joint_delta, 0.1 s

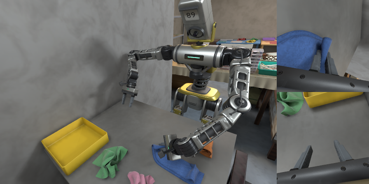R joints 65 78 -85 123 50 -56 53, 436 -311 136, 50 4 -86, 7 -100 0, 60. L joints 58 16 -70 41 112 -71 -26, 520 40 38, -18 -71 -68, -48 -54 69, 12. Torso joints 448. Base. Camera 943 330 637, -63 -63 -45, -68 73 -8

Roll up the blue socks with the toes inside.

L501503500506499500505499 B500500500
